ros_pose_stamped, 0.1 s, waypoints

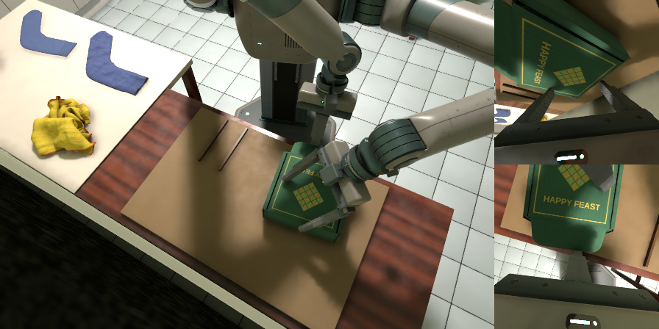R 422 144 52, 27 -4 -96, -15 -99 0, 0. L 611 119 94, 21 -56 -80, 89 45 -8, 115. Camera 864 107 746, -44 -17 -88, -22 97 -7
right_pose: {position: {x: 0.4217, y: 0.1444, z: 0.0515}, orientation: {x: 0.988, y: -0.073, z: 0.139, w: 0.012}}
right_gripper: {position: 0.0000}
left_pose: {position: {x: 0.6111, y: 0.1192, z: 0.0937}, orientation: {x: 0.487, y: 0.814, z: -0.198, w: 0.246}}
left_gripper: {position: 0.1148}

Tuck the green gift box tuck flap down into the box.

right_pose: {position: {x: 0.4279, y: 0.1438, z: 0.0535}, orientation: {x: 0.987, y: -0.073, z: 0.140, w: 0.012}}
left_pose: {position: {x: 0.6110, y: 0.1193, z: 0.0977}, orientation: {x: 0.478, y: 0.828, z: -0.216, w: 0.197}}
